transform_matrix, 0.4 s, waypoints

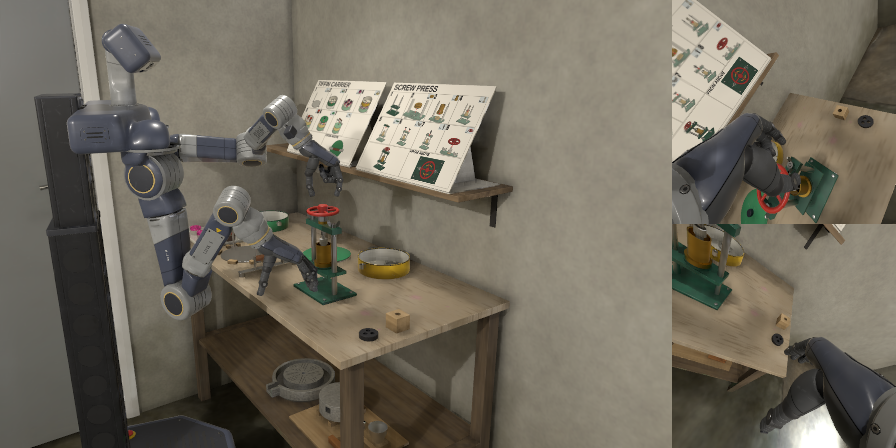R 341 -357 163, 0 0 -100, 100 0 0, 96, tips 15 -12 123, 21 106 124, 4 106 125, -13 107 122, -28 104 102. L 509 -146 329, -1 2 -100, -96 29 1, 32, tips 15 -14 125, 15 -79 126, 6 -44 74, -10 -40 64, -22 -39 58. Base. Camera 55 -1505 656, 32 90 -28, 94 -34 -1
right matrix: 0.000 1.000 -0.002 0.341 1.000 0.000 0.002 -0.357 0.002 -0.002 -1.000 0.163; gripper: 0.096; thumb: 0.015 -0.012 0.123; index: 0.021 0.106 0.124; middle: 0.004 0.106 0.125; ring: -0.013 0.107 0.122; little: -0.028 0.104 0.102
left matrix: -0.288 -0.957 -0.007 0.509 -0.957 0.288 0.019 -0.146 -0.016 0.012 -1.000 0.329; gripper: 0.032; thumb: 0.015 -0.014 0.125; index: 0.015 -0.079 0.126; middle: 0.006 -0.044 0.074; ring: -0.010 -0.040 0.064; little: -0.022 -0.039 0.058
base: 0.000 0.000 0.000

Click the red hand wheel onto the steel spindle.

right matrix: 0.000 1.000 -0.001 0.341 1.000 0.000 0.001 -0.357 0.001 -0.001 -1.000 0.163
left matrix: -0.288 -0.958 -0.005 0.498 -0.958 0.288 0.015 -0.186 -0.013 0.009 -1.000 0.332; thumb: 0.015 -0.013 0.125; ring: -0.010 -0.040 0.066; little: -0.022 -0.039 0.060
